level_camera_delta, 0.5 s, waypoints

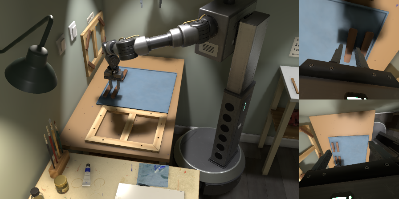R 13 711 1898, 0 100 0, 100 0 -2, 110. L -213 1096 1511, 1 100 -1, -97 1 25, 36. Base. Camera 1163, 0 62 79, 100 -1 0

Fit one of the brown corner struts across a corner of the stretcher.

R500500499499499500500 L500502512501495501500 B500500500
